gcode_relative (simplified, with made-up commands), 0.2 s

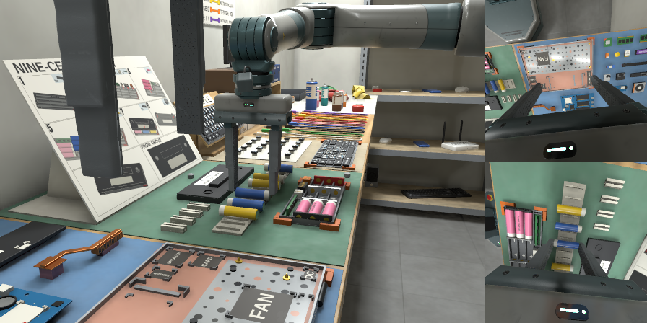R 564 74 36, 0 0 -100, 100 -4 0, 65. L 530 496 214, 0 0 -100, 0 100 0, 128. Base. Camera 376 781 277, 27 -93 -26, -96 -28 -1

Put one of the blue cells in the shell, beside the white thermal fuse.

T1 G91 G1 X-4.4 Y-1.7 Z16.1 A0.0 B0.0 C9.4 S54.9
